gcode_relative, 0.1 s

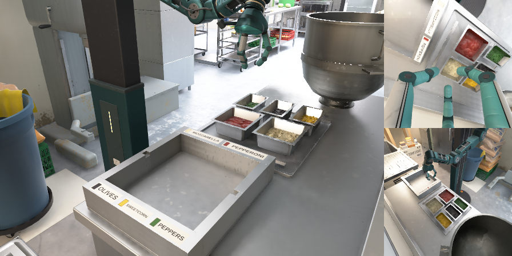R -17 -563 1200, 7 0 -100, 100 0 7, 42, tips 0 -29 153, 26 15 153, -26 15 153. Base. Camera -876 -983 1446, 71 54 -46, 60 -80 -1

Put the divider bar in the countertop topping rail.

G91 G1 X0.0 Y0.0 Z0.0 A0.0 B0.0 C0.0 S42.9
M100 (base) 0.1 0.0 0.0
